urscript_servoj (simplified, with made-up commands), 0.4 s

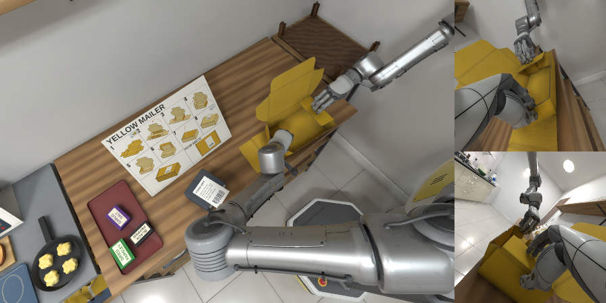R joints 61 60 -113 102 31 28 15, 515 -140 86, 11 46 -88, -1 89 46, 49, tips 13 18 134, 24 82 135, 6 84 135, -11 84 132. L joints 48 59 -96 115 -3 -17 57, 486 106 69, 14 -15 -98, -40 90 -19, 0, tips 17 -42 134, 24 -56 135, 6 -57 135, -11 -56 133. Torso joints 838. Base. Camera 258 496 916, 37 -22 -90, -59 -80 -5
right: servoj([1.0710, 1.0519, -1.9698, 1.7726, 0.5472, 0.4847, 0.2569])
right: rq_move(135)
right: set_thumb([0.013, 0.018, 0.134])
right: set_index([0.024, 0.082, 0.135])
right: set_middle([0.006, 0.084, 0.135])
right: set_ring([-0.011, 0.084, 0.132])
left: servoj([0.8322, 1.0242, -1.6758, 1.9997, -0.0524, -0.2996, 0.9976])
left: rq_move(255)
left: set_thumb([0.017, -0.042, 0.134])
left: set_index([0.024, -0.056, 0.135])
left: set_middle([0.006, -0.057, 0.135])
left: set_ring([-0.011, -0.056, 0.133])
set_torso([0.838])
set_base([0.000, 0.000, 0.0000])

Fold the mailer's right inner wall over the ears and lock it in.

right: servoj([1.0644, 1.0531, -1.9612, 1.7823, 0.5514, 0.4581, 0.2522])
right: rq_move(138)
right: set_thumb([0.013, 0.019, 0.134])
right: set_index([0.025, 0.081, 0.135])
left: servoj([1.0414, 0.9567, -1.8610, 1.9628, 0.1200, -0.3465, 0.9771])
left: set_thumb([0.020, -0.072, 0.120])
left: set_index([0.022, -0.041, 0.128])
left: set_middle([0.005, -0.049, 0.131])
left: set_ring([-0.011, -0.047, 0.129])
set_base([0.000, 0.000, 0.0002])
